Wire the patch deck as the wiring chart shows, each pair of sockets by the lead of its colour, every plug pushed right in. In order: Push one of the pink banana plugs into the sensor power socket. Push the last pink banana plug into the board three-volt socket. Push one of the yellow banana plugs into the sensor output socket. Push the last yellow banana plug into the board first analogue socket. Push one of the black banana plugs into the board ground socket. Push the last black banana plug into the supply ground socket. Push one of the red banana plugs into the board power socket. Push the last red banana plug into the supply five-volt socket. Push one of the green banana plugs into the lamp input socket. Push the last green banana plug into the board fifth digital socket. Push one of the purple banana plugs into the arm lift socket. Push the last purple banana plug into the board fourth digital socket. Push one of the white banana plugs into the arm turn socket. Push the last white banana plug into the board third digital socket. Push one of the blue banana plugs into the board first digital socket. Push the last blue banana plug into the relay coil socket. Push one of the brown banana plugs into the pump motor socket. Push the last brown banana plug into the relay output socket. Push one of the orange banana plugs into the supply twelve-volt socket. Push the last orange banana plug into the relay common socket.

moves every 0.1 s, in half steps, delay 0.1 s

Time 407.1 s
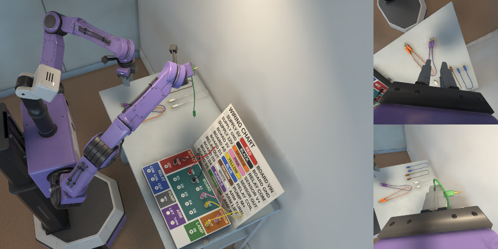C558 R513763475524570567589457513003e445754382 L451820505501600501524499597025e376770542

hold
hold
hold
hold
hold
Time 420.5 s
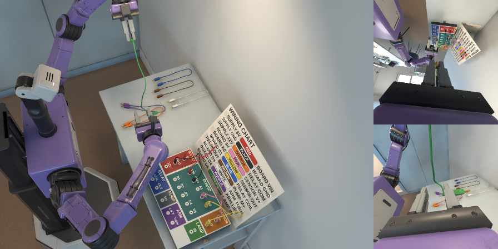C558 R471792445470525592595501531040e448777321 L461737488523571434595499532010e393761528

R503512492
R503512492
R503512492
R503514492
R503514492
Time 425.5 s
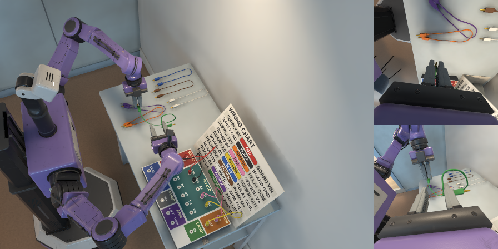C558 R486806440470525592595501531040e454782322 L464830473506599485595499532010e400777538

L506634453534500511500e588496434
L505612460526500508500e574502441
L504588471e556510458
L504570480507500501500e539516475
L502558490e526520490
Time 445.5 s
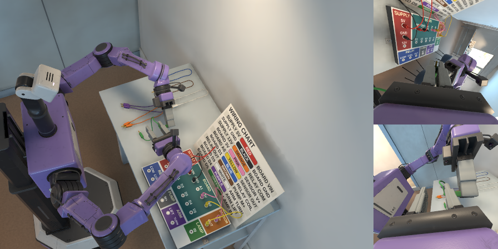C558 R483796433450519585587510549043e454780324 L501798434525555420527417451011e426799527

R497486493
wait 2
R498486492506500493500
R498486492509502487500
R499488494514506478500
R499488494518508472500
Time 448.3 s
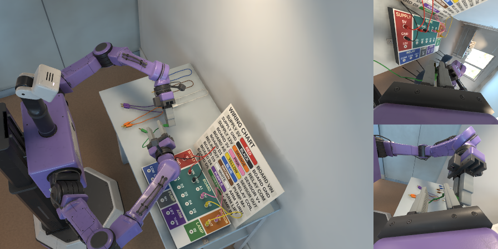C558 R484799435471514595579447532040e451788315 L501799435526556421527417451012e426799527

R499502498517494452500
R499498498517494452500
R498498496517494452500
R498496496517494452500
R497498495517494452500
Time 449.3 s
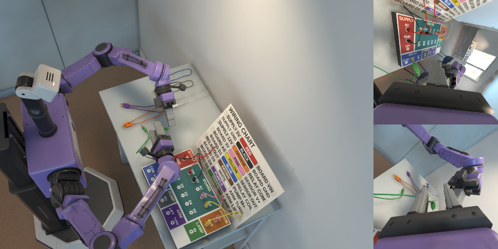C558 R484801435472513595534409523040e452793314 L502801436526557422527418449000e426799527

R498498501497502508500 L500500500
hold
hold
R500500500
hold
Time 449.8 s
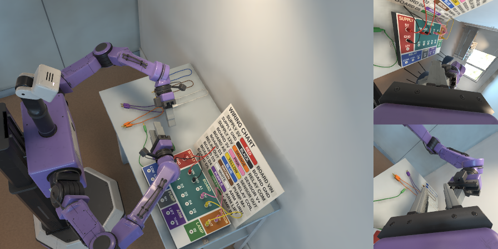C558 R484801435472513595534409523040e451793314 L502801436526557422527418449000e426799527

R505502496495500504500 L498496505
R506504488489502510500 L495490513
R514510473475506523500 L489488527503496505500
R522514457460510537482 L479488541503492512519
R531520439446516550500 L469508548510482526500
R537524427437520559500 L460532547516472543500
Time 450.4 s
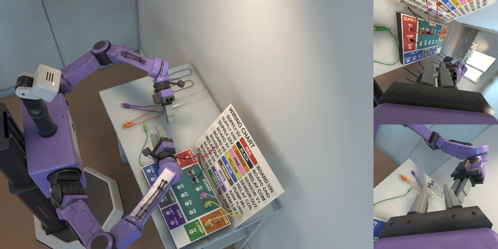C558 R486803431472522593547418533026e450791313 L500799440526559424531420449019e424798529

R540526421432528561500 L455558546523458558500
R541526419430532562500e485468505 L451574545526448565500
R542526416431538559500e493482503 L449582546531440565500
R542526416432544557500e500492504 L445586548533436564500e474452501
R540526421435544550500e501492506 L447586547535432561500e477452493
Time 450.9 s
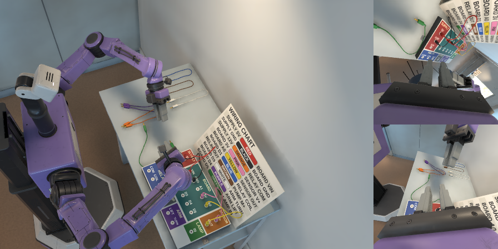C558 R494808415474551582580464548022e446784314 L491811449521579442572448455019e417790533

R536522430444542542500e502488508 L445586548535428556500e479452488
R524516449458532529500e502486508 L446584550539424550500e480446481
R515508466473522517500e499486507 L443582549539422546500e483444477
R508504483e501490506 L445580548541422540500e487444468
R503502492493504503500e502494504 L445580548543420535500e491446462
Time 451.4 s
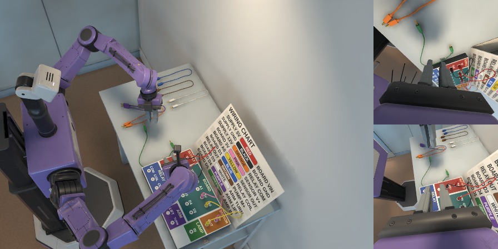C558 R500811404478570568595498532022e446783315 L480828459510595472599487492019e413780531

L452576545540428528500
R500500500 L460570537536438521500
L471556527526458512500
L481540516517474508500
L493524508
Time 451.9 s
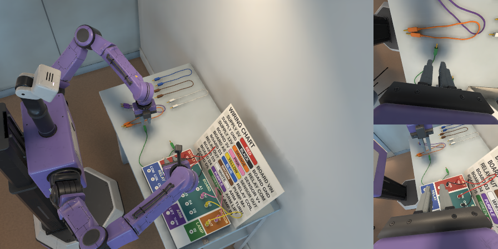C558 R500811403478571567595500531022e446782315 L472842466501600498594500533019e412771524

hold
hold
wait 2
L495514509500504500500
L493532519500506500500
L489562527500508500500e501532530
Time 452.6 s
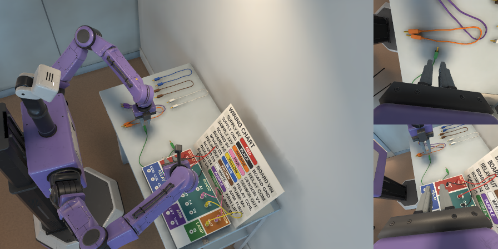C558 R500811403478571567595500531022e446782315 L471844467500600500593500536019e412770523

L489582529500508500500
L492582521
L495566513
L498540505
L498518501499500498481
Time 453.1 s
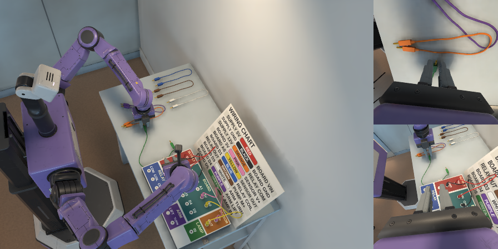C558 R500811403478571567595500531022e446782315 L470859472500600500595500532019e414777528

L500506500
hold
hold
L500498500
L500484500
L500462500
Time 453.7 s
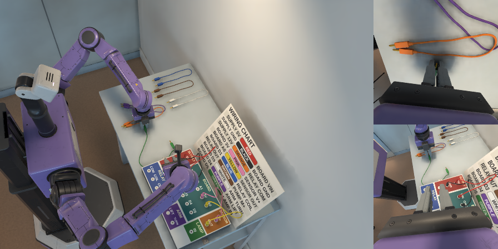C558 R500811403478571567595500531022e446782315 L470860472501600500595499532010e414777528

L500420500e478474499
L500382500497500499500e465464501
L498346510490500498500e446462512
L494328525483500497500e432466525
L491328555472500493500e413484550
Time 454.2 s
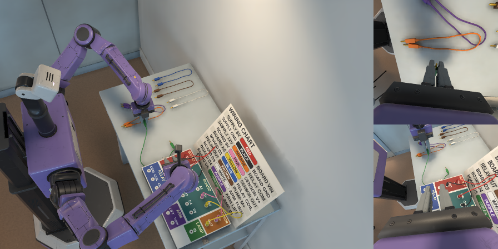C558 R500811403478571567595500531022e446782315 L470845472501600499595499532010e409772528

L485342585466500489500e402508568
L480378611461500487500e398538584
L477416628458502487500
L476454637458502487500
L475478640458502487500
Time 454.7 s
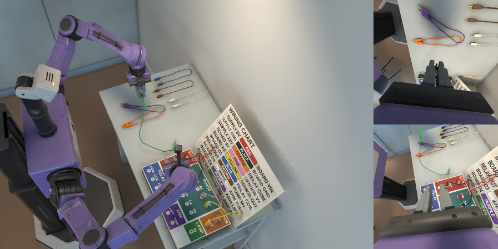C558 R500811403478571567595500531022e446782315 L467816487508597477595500532010e390774541

L476492642458500487500
L474496641458500487500
L474498643456500487500
L474496638458500487500
L479496620464500488500
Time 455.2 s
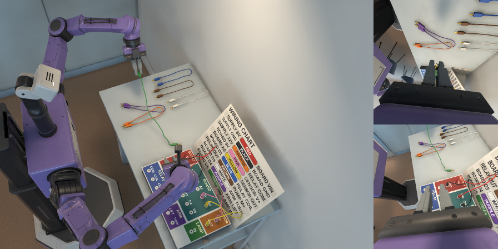C558 R500811403478571567595500531022e446782315 L462813515517585450595500532010e373791553

L486496593469500490500
L502498537479500492500
L519498480487500495500
L538498422
L552498385497500499500e535484495
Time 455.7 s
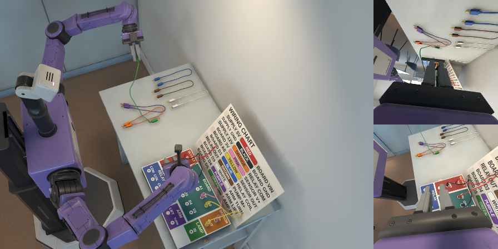C558 R500811403478571567595500531022e446782315 L460812531522572434595500531010e369797555

L558498364
L561500356
L561500354
L561500352
L561500352
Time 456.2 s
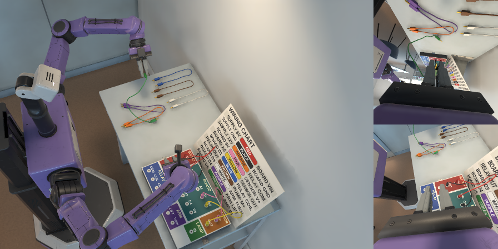C558 R500811403478571567595500531022e446782315 L471812506522571433595500531010e378792553

L561498352e580462464
L561498352e586464457
L561500352
L561500352
R500500500 L561500354
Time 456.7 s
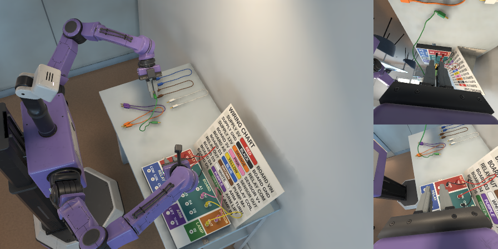C558 R500811403478571567595500531022e446782315 L483812477522571433595500531010e394784545

R500500504 L561502354
R502498514 L561508354
R508496540 L560526355
R514494571 L558544360e587504413
R520492599 L548556382
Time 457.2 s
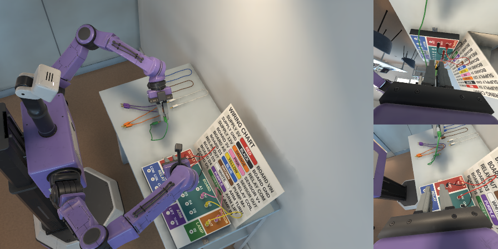C558 R500811405478571567595500532022e447781316 L495813448521571433595500531010e412777530

R522492611 L539556409
R518492595 L525540444
R510494568 L512522470
R504496536
hold
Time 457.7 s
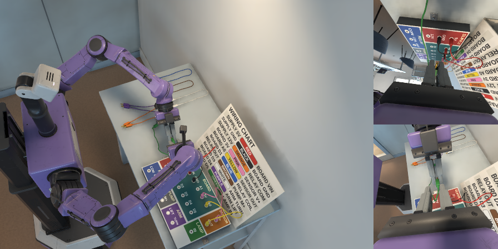C558 R504810423477571566595500532022e454773330 L503822431522571433595500531010e423780518

hold
R501500502
hold
hold
hold
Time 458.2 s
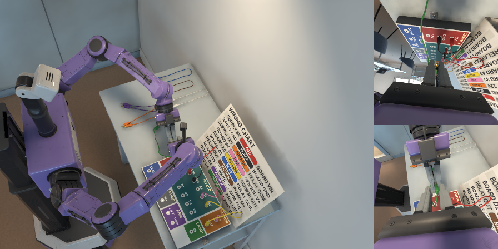C558 R504810425478571567595500531022e455772331 L503823430522571433595500531010e424780518

hold
hold
hold
hold
hold
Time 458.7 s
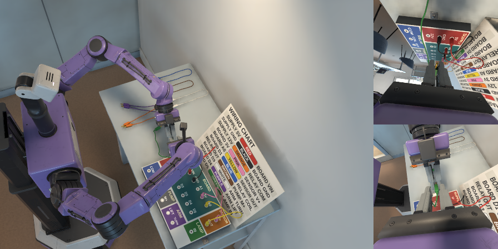C558 R504810425478571567595500531022e455772331 L503823430522571433595500531010e424780518

hold
hold
hold
hold
hold
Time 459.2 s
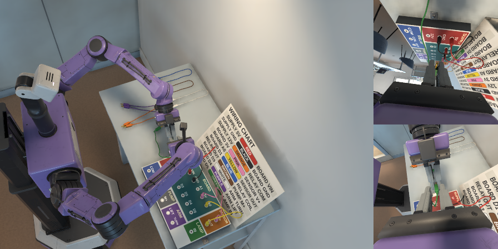C558 R504810425478571567595500531022e455772331 L503823430522571433595500531010e424780518

R498508501
R499520503e505510497
R497538508e509516496
R495548513
R494546516
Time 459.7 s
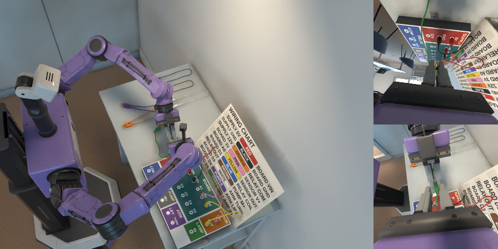C558 R504812425478571567595500531022e455773331 L503823430522571433595500531010e423780518

R494534516
R496520511
R498510505500500500478
hold
R500500500
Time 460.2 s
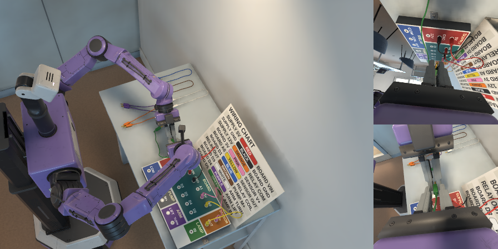C558 R503819428478571567595500531011e457775331 L503823430522571433595500532010e423780518

hold
L500500500500500500514
L500500500500500500508
hold
hold
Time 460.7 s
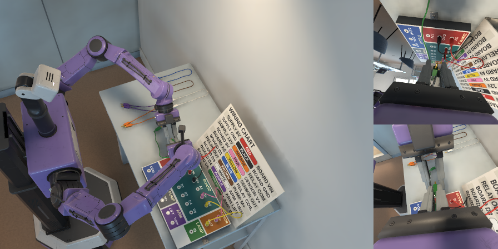C558 R503819428478571567595500532010e457775331 L503823430522571433595500532022e424780518

L498498501
L495496509
L491492522
L484486545508500503500
L479484568519500507500
